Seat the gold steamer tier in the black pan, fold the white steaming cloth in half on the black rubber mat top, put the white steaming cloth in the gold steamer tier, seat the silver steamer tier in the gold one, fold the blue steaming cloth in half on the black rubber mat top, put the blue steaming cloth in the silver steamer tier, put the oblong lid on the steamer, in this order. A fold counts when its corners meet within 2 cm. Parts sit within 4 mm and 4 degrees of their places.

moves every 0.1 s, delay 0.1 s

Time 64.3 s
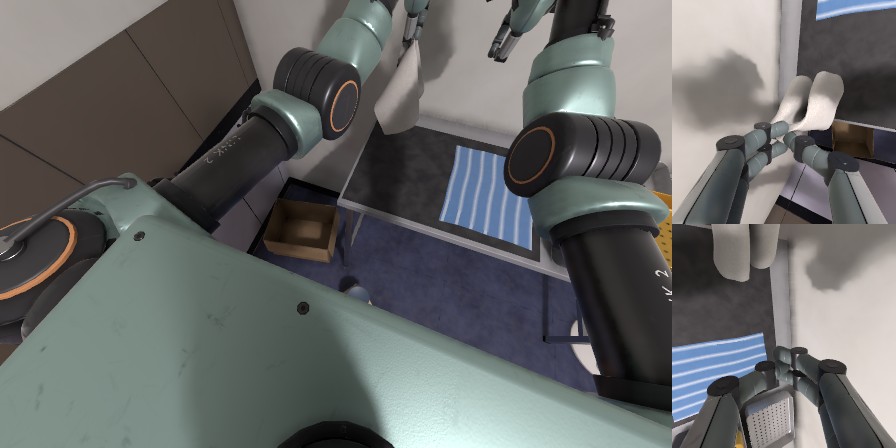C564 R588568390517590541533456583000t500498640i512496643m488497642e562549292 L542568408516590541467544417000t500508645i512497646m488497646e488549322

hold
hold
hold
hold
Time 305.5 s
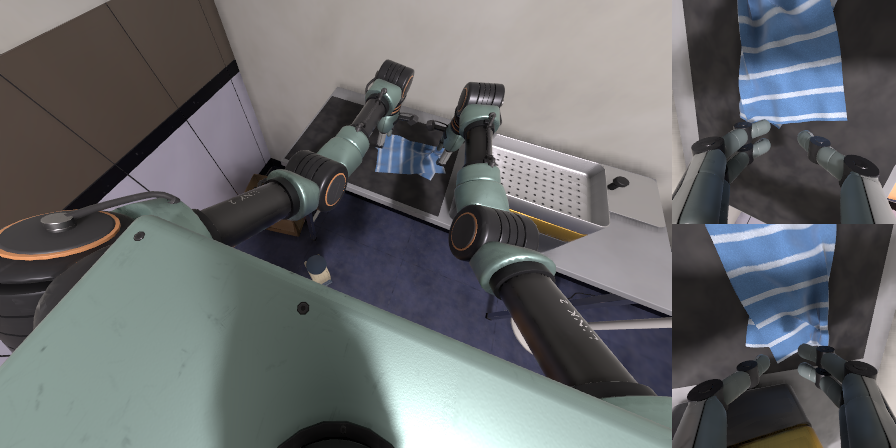C563 R584634380511596527535471589030t500476645i512523646m488523646e563584286 L539634398511596527466529411029t500524646i512477646m488478647e490585315

hold
hold
B503499500
B513496500
B527493500
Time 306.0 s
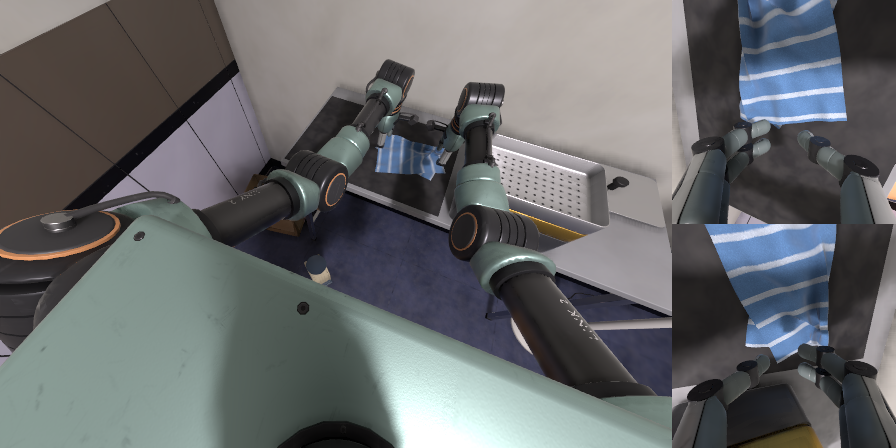C563 R584634380511596527535471589030t500476645i512523646m488523646e564584288 L539633398511596527466529411029t500524646i512477646m488478647e491585317

B539490501
B543488501
B542488500
B534491500
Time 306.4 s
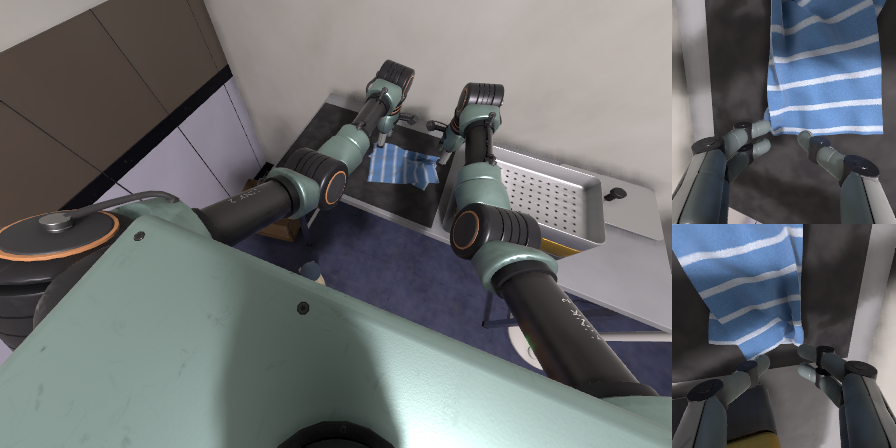C563 R584635380511596526535471589030t500476645i512523646m488523646e564584287 L539634398510596527466529411029t500524646i512477646m488478647e491584317

B522495500
hold
hold
hold
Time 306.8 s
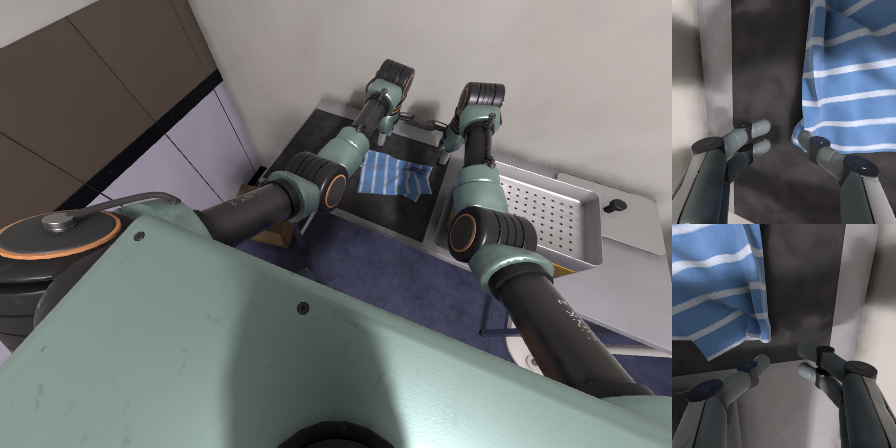C563 R583634379511596527535471589030t500476645i512523646m488523646e562585284 L539634397510596527466529411029t500524646i512477646m488478647e489585313

hold
hold
hold
hold
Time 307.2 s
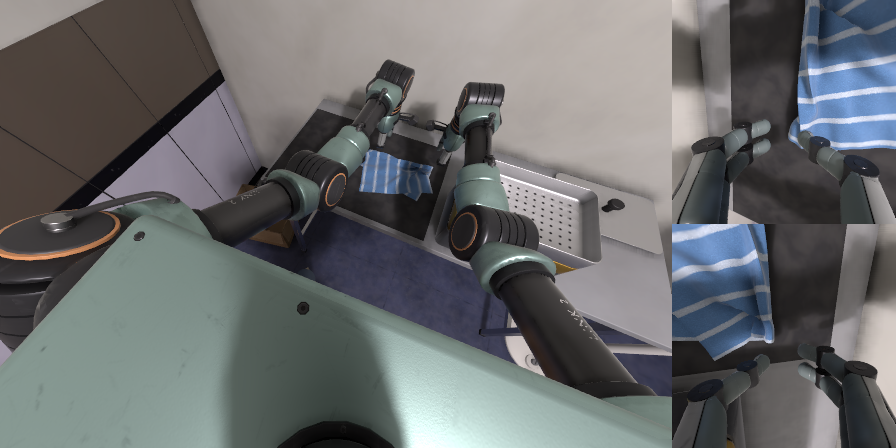C563 R584634380511596527535471589030t500476645i512523646m488523646e563584286 L539634398511596527466529411029t500524646i512477646m488478647e490585315

L498498497
hold
hold
L498504498
